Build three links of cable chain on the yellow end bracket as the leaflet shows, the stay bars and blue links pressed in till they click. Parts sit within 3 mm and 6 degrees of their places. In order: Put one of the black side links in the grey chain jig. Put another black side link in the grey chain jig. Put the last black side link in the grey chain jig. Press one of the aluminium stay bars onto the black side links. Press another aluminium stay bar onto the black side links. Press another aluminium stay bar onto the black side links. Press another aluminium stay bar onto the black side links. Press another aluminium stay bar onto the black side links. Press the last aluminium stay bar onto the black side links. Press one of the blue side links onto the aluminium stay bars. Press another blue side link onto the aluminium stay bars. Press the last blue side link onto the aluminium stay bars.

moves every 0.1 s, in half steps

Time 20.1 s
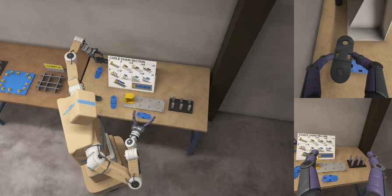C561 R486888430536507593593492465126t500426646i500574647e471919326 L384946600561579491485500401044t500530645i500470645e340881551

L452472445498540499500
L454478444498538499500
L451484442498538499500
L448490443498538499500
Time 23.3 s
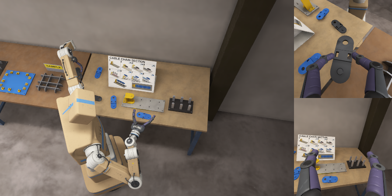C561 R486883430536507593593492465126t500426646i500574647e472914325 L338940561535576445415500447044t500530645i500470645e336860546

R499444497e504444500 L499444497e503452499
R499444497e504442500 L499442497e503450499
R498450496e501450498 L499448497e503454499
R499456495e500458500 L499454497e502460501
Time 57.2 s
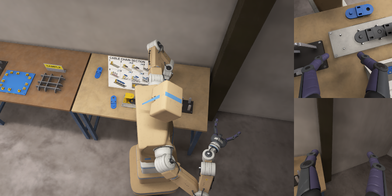C561 R613844388561507579579492440126t500426646i500574647e570880300 L522954509481590461408498540075t500546646i500455646e506845547

L516514543509528494500
L519518549509532494500
L519518554510536495500
L518516555511536493500
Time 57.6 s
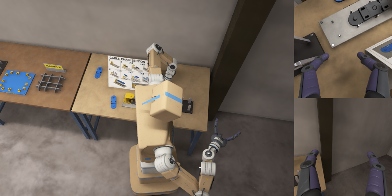C561 R613844389561507579579492440126t500426646i500574647e570880300 L527958520477593472420499560075t500546646i500455646e505854546

L518516555511536493500
L517516557510536492500
L515514560509536494500
L513510567509536494500
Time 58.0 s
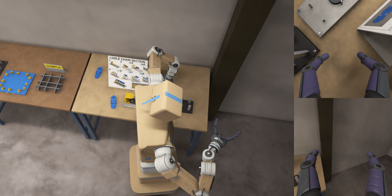C561 R613844388561507579579492440126t500426646i500574647e570880300 L531962533477596484439499579075t500546646i500455646e506861545

L513506576509538494500
L509502585510538495500
L505494592510536495500
L501488599509536496500
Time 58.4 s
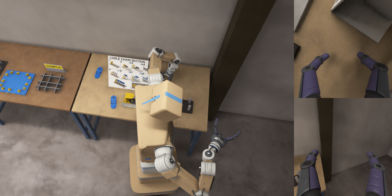C561 R613844388561507579579492440126t500426646i500574647e570880300 L533963549477597494459496591075t500546646i500455646e508862544

L489486603509536501500
L475486599507536504500
L459488590505536508500
L444490581504536512500
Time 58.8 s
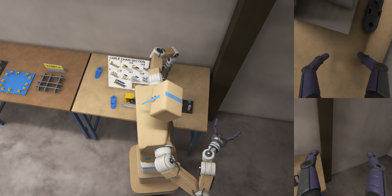C561 R613844389561507579579492440126t500426646i500574647e570880300 L529961573475597504489493599075t500546646i500455646e511863544

L432492569503534518500
L425496558501532522500
L424498548500530523500
L426500542500530523500
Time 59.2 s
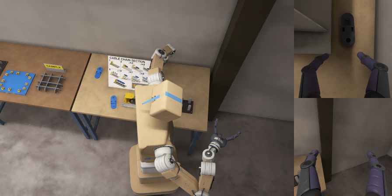C561 R613844388561507579579492440126t500426646i500574647e570880300 L513961587464592511514494599075t500546646i500455646e514866543

L436504532500530523500
L444508522500530523500
L458512512503530523500
L468516502505530522500
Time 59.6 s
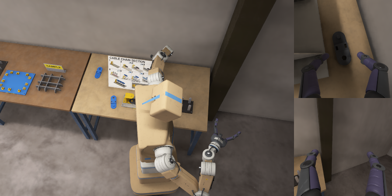C561 R613844388561507579579492440126t500426646i500574647e570880300 L501963593452585520536498593075t500546646i500455646e516871541

L477516495506530520500
L484516492507526516500
L490510494504516509500
L493502496502508504500
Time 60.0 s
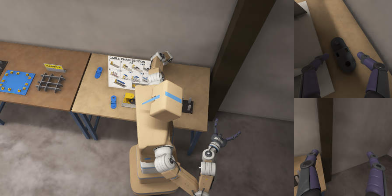C561 R613844388561507579579492440126t500426646i500574647e570880300 L498967593447578532553501585075t500546646i500455646e513872541

hold
hold
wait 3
L500496496
hold
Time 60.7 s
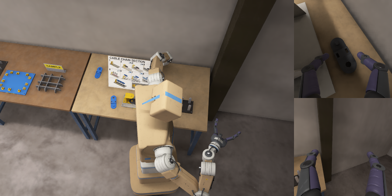C561 R613844388561507579579492440126t500426646i500574647e570880300 L498967593447578534554500584075t500546646i500455646e512872541

hold
hold
L490502501500498500500
L485506502500496500500
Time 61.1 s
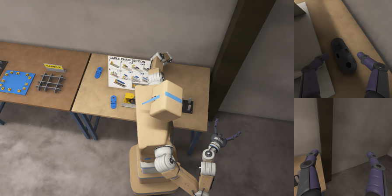C561 R613844388561507579579492440126t500426646i500574647e570880300 L497968593447578533553500585075t500546646i500455646e512872540

L488504500
hold
hold
hold
L496508500t500494500i500505500
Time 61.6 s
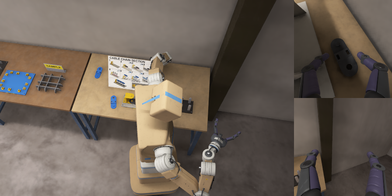C561 R613844388561507579579492440126t500426646i500574647e570880300 L496968593446578533552500585075t500546646i500455646e513874540

L493518500
L493520500i500505500
L495516501t500495500i500505500
L497510501t500495500i500505500
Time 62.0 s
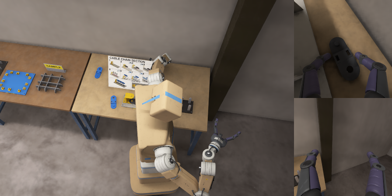C561 R613844388561507579579492440126t500426646i500574647e570880300 L495973594446578532552501585064t500540646i500460647e516879537

Li500505500
L498498496t500495500i500505500
Li500505500
Lt500495500i500505500
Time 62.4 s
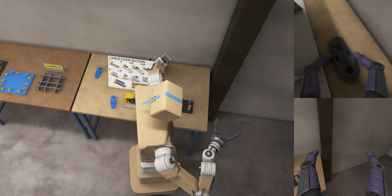C561 R613844388561507579579492440126t500426646i500574647e570880300 L495973594446578533552501585056t500535646i500463646e517880536

Li500505500
Lt500499500i500502500
Lt500487497i500521495
Lt500474492i500540486
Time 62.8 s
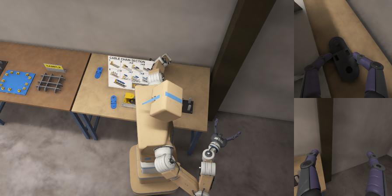C561 R613844388561507579579492440126t500426646i500574647e570880300 L495973594446578533552501585054t500534646i500463647e517880536

Lt500465486i500550477
L499494497501498498500i500546478
L505480496501490494500t500464485i500548477
L511464493503480488500
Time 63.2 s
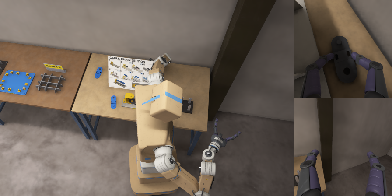C561 R613844389561507579579492440126t500426646i500574647e570880300 L496972594447579532550499587045t500530645i500469646e516879537

L524456484499474483500i500548476
L535452477496474479500
L543450472494472475500
L544454470493472477500
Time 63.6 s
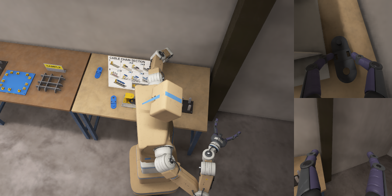C561 R613844388561507579579492440126t500426646i500574647e570880300 L503963590454586521531494595045t500529645i500468646e512868542

L545456469491470476500
L546458467492470474500
L550462465494470475500
L553466462496470476500
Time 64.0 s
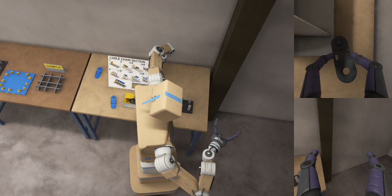C561 R613844389561507579579492440126t500426646i500574647e570880300 L514956583467594508509495599045t500529645i500468646e509858545

L557474460495470478500
L561480457496468479500
L565488451497466482500
L560496443498466487500
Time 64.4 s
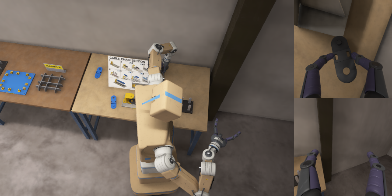C561 R613844388561507579579492440126t500426646i500574647e570880300 L528952574481598500485497599045t500529645i500468646e508854546

L547498430500464493500
L533498415497462498500
L513496405493464503500
L499494401494464506500
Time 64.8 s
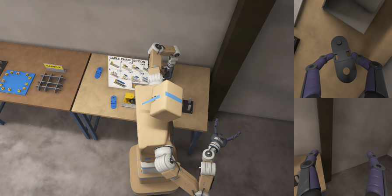C561 R613844388561507579579492440126t500426646i500574647e570880300 L536952557483598493459499591045t500529645i500468646e507853546

L490494400492464509500
L483494405489464510500
L480494418489464510500
L480496429490464508500
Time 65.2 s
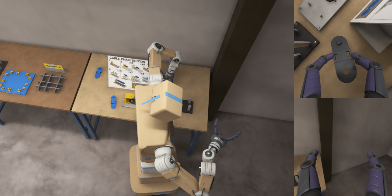C561 R613844388561507579579492440126t500426646i500574647e570880300 L534952538480596483436500577045t500529645i500468646e506850546

L481498442489464507500
L482498449489464507500
L482498456490464505500
L482498461491464504500
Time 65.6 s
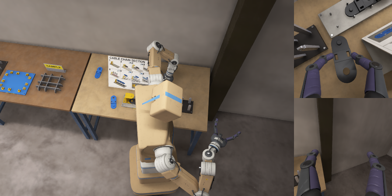C561 R613844388561507579579492440126t500426646i500574647e570880300 L531952526481594471418501557045t500529645i500468646e506847547

L481498465491464504500
L482498468491464504500
L483498471491464504500
L482498475491464504500
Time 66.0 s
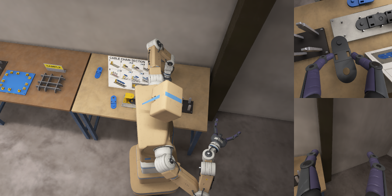C561 R613844388561507579579492440126t500426646i500574647e570880300 L527952519487591461406501533045t500529645i500468646e505841547

L481500477490464501500
L483500478491464499500
L482500480490464501500
L480500479490464501500
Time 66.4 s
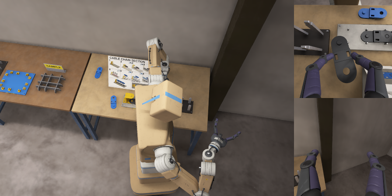C561 R613844388561507579579492440126t500426646i500574647e570880300 L525953515496588453400501510045t500529645i500468646e504838546

L480500479493464500500
L481500477492464498500
L480502479492462498500
L480502479492462498500
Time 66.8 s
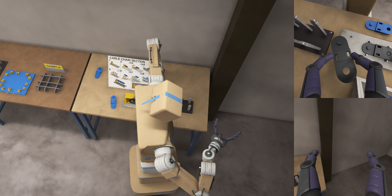C561 R613844388561507579579492440126t500426646i500574647e570880300 L521954510511585448402500479045t500529645i500468646e503837546

L478502478492464498500
L478504478493464496500
L477504477496464495500
L475506476496464495500
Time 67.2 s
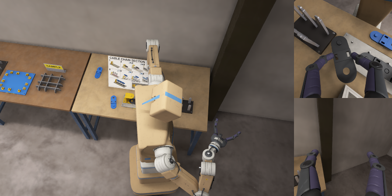C561 R613844388561507579579492440126t500426646i500574647e570880300 L517955506527582449412500453045t500529645i500468646e501840546

L473508475496462495500
L470510472498462496500
L468512471500464496500
L467516470501462494500
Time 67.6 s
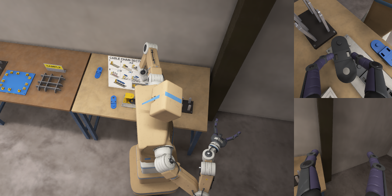C561 R613844388561507579579492440126t500426646i500574647e570880300 L511957501542580457428501431045t500529645i500468646e497850546

L467522473500462496500
L470526477502464497500
L481528486499472497500
L491526495497484498500
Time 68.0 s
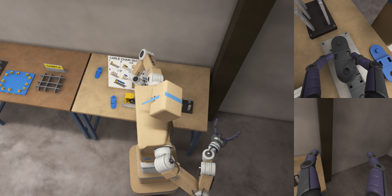C561 R613844388561507579579492440126t500426646i500574647e570880300 L506963497553578469447502415045t500529645i500468646e490865542

L498518499497492501500
L499506497500496500500
L499500497500498500500
hold
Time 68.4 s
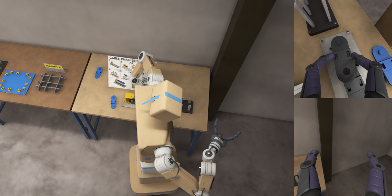C561 R613844388561507579579492440126t500426646i500574647e570880300 L506966497555578470451500413045t500529645i500468646e489868541

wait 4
L498498499
hold
hold
L498498496501486498500
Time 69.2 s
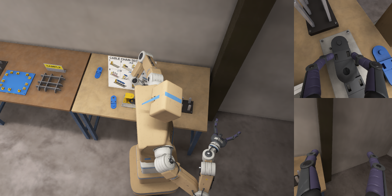C561 R613844388561507579579492440126t500426646i500574647e570880300 L506966497555578470452501412045t500529645i500468646e489868541

L497500493501474498500
L496506495500480500500
L495512497
L497512498
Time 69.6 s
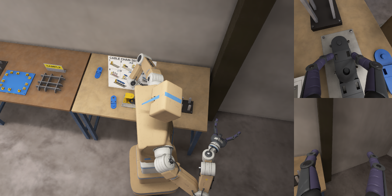C561 R613844388561507579579492440126t500426646i500574647e570880300 L505968496558578477462500407045t500529645i500468646e486872538

L498510499
L500506500
L503502499
L502502497
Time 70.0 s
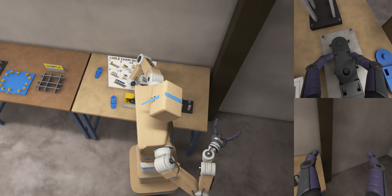C561 R613844388561507579579492440126t500426646i500574647e570880300 L506969496558578477462500407045t500529645i500468646e486873538

L499502495
L498504496
L498506499t500467487i500550475
L498508499
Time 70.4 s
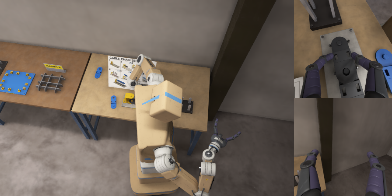C561 R613844388561507579579492440126t500426646i500574647e570880300 L506969496558578477462500407044t500529645i500468646e486873537

L498510499
hold
hold
L498502499
L498496499
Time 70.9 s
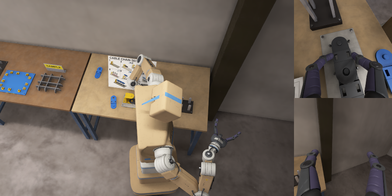C561 R613844388561507579579492440126t500426646i500574647e570880300 L506969496559578477463501407044t500529645i500468646e486873537

L498486499
L498474499
L497478498t500466486i500549476
hold
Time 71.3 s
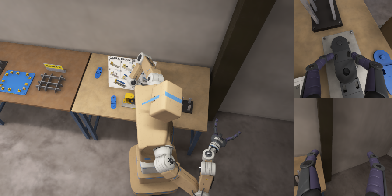C561 R613844388561507579579492440126t500426646i500574647e570880300 L506966496558578477462500407044t500529645i500468646e486871539

hold
hold
L498506499500498496500
L499514497500498493500
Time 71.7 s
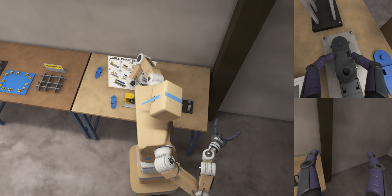C561 R613844388561507579579492440126t500426646i500574647e570880300 L506967496560577477463501407044t500529645i500468646e485872538

L499514497
L501510498
L500504500
L497500501
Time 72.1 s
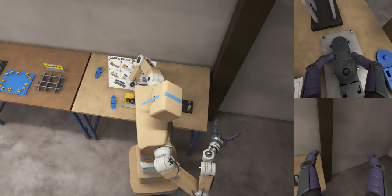C561 R613844388561507579579492440126t500426646i500574647e570880300 L506969496561576477463501407044t500529645i500468646e485874537

L493498500
L492498498
hold
L497498493
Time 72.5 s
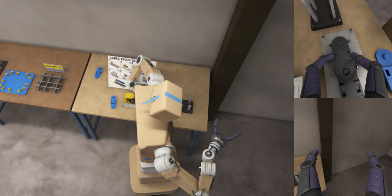C561 R613844388561507579579492440126t500426646i500574647e570880300 L505970496561576477463501407044t500529645i500468646e484874536

hold
L500498496
L503500495
L504500498
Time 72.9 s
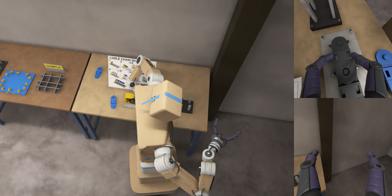C561 R613844389561507579579492440126t500426646i500574647e570880300 L506970496561576477463501407044t500529645i500468646e484875536

L500498500
L497500501
L496502500
L498504499
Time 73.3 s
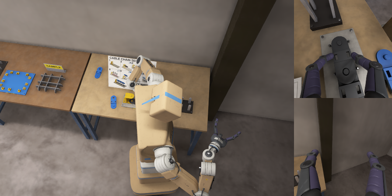C561 R613844388561507579579492440126t500426646i500574647e570880300 L506970496561576477463501407044t500529645i500468646e484875536

hold
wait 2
L498500499t500482495i500528492
L498498499t500499500i500501500
L498496499t500502500i500498500
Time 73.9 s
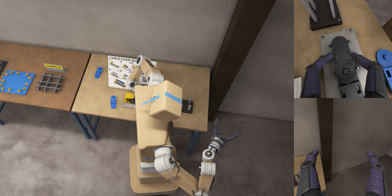C561 R613844388561507579579492440126t500426646i500574647e570880300 L506970496561576477463501407048t500530645i500466647e484875536

Lt500504500i500497500
Lt500511500i500492500
Lt500513501i500491500
Lt500509501i500494500
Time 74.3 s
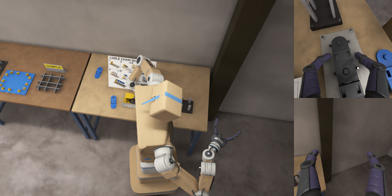C561 R613844388561507579579492440126t500426646i500574647e570880300 L506970496561576477463501407064t500540645i500460647e484875536

Lt500503501i500498500
L498492499
L496476500
L499462502
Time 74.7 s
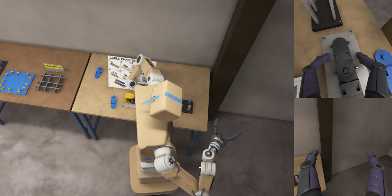C561 R613844388561507579579492440126t500426646i500574647e570880300 L505967496561576477463501407069t500543646i500457647e484873537

L515452502500504500500
L536446503499508497500
L561444504498510496500
L580446504498512496500
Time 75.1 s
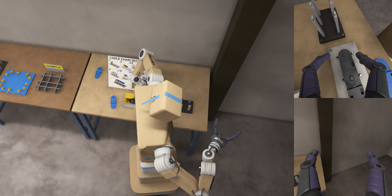C561 R613844388561507579579492440126t500426646i500574647e570880300 L513957497560576474459501409069t500543646i500457647e490863542

L591446501498516496500
L595446501497518498500
L597448502497520498500
L594450503497520498500
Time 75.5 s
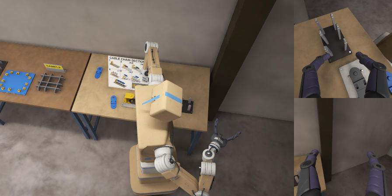C561 R613844388561507579579492440126t500426646i500574647e570880300 L536945498557574464446501416069t500543646i500458647e500846546

L597450502497518498500
L596450504497518498500
L588452502497516498500
L581456502498512499500
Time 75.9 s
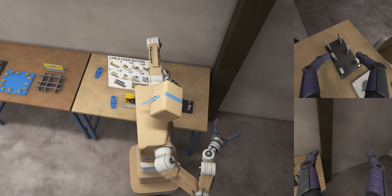C561 R613844388561507579579492440126t500426646i500574647e570880300 L557935498553572456436500423069t500543646i500458647e503833546

L567464501498508499500e497492498
L556470501
L539476501500502500500
L526484499
